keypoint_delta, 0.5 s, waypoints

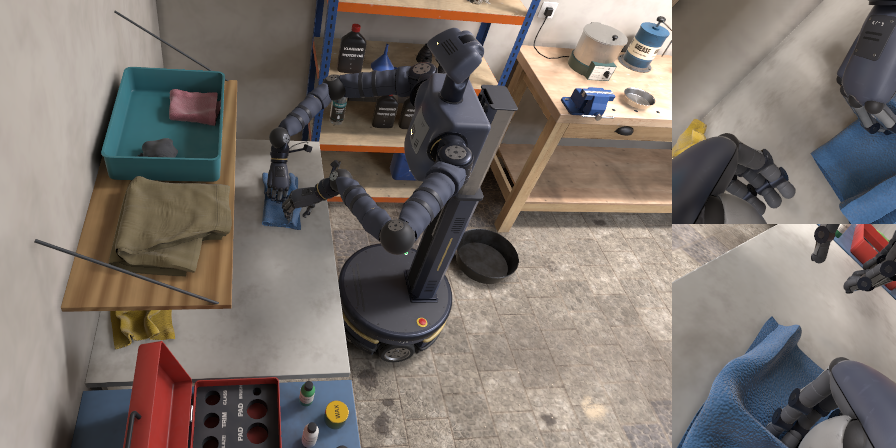R -17 1384 1382, -1 100 0, 11 0 -99, 5, tips 14 32 125, 22 53 126, 4 52 126, -13 49 122, -28 49 110. L 43 1296 1233, -9 100 0, 99 9 -7, 32, tips 15 -23 124, 21 -70 125, 4 -70 125, -12 -71 122, -28 -73 109. Base. Camera 2204, 10 73 68, 99 -13 0

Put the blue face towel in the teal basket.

R500490501501500495500500505t503526491i498485494m501492497r501498500l500501500 L499500500496500500505501500t500499500i500500500r500500500l500501500 B500500500
